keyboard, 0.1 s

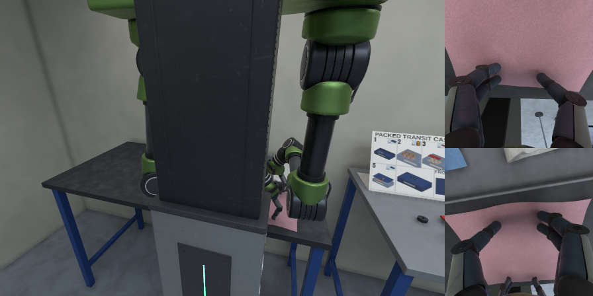R 251 565 860, 1 100 0, 94 -1 -34, 59, tips 0 -39 145, 12 38 147, -12 38 147. L 174 566 676, -1 100 0, 94 1 -34, 59, tips 0 39 145, 12 -37 147, -12 -37 147. Base. Camera 577, 0 38 93, 100 -1 0

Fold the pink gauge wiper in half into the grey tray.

-
